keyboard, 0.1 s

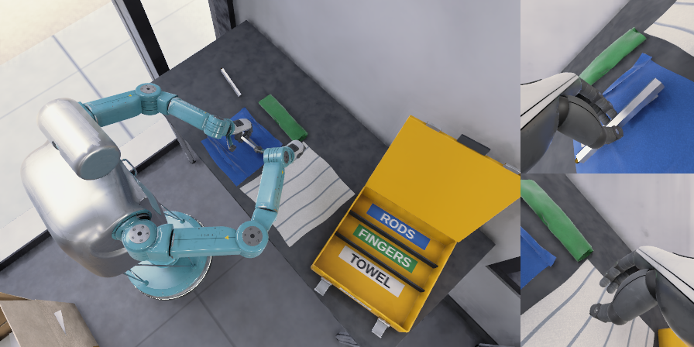R 67 1237 581, 0 100 0, 68 -1 74, 30, tips 15 24 125, 21 69 125, 4 69 125. L -122 1293 705, -1 100 0, -72 -1 -69, 13, tips 16 -30 124, 21 -58 125, 5 -58 126. Base. Camera 1339, -4 92 39, 100 4 0

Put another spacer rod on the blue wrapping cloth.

L> f1 s1 e1 x12
